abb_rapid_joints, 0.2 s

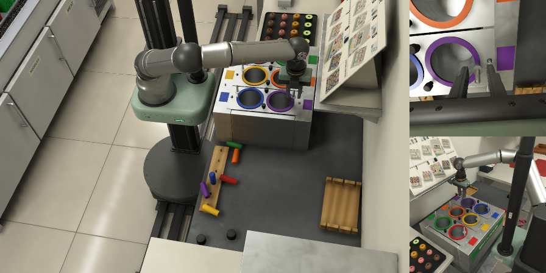R joints -45 50 68 86 -47 76 -62, 84 564 242, 0 0 -100, 1 100 0, 28. Torso joints 464. Base. Camera 1207 606 1501, -56 -21 -80, -21 97 -11
MoveAbsJ [-45.3,49.8,67.9,86.4,-46.8,75.9,-61.7], vmax, fine, tool0;
g_MoveTo 28.2;
Set_torso [463.9];
Set_base [0.0,0.0,0.0];

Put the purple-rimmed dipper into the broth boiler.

MoveAbsJ [-45.4,49.9,67.9,86.3,-46.8,76.0,-61.7], vmax, fine, tool0;
g_MoveTo 42.0;
